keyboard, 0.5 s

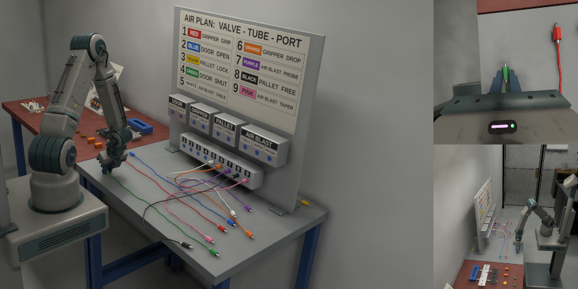R -392 820 1538, -35 86 36, 73 1 68, 15. Base. Camera 1686, 3 40 92, 100 -8 0

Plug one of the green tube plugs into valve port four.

> d15 r61 s18 e5 x14
